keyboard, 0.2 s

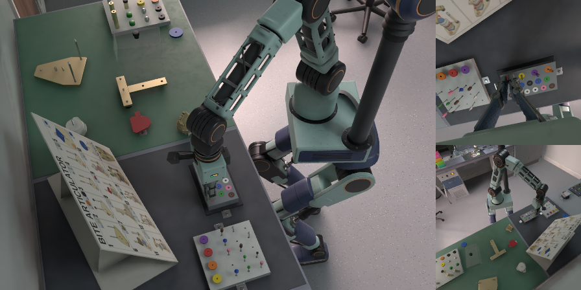R -35 1076 642, 0 100 0, -32 0 95, 6. Base. Camera 1138, -1 80 60, 100 1 0

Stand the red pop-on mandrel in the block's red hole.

> z15
